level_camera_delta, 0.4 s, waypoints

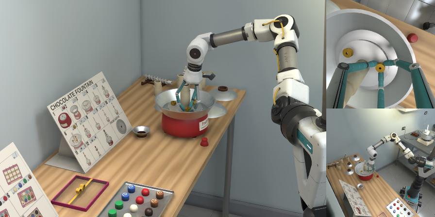R 113 952 2081, -10 98 15, -48 9 -87, 21, tips 0 -17 199, 15 7 199, -16 10 199. Base. Camera 1078, 0 42 91, 100 0 0

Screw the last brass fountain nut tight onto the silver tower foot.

R498499500500606500483t500507498i491496497m509493497 B500500500
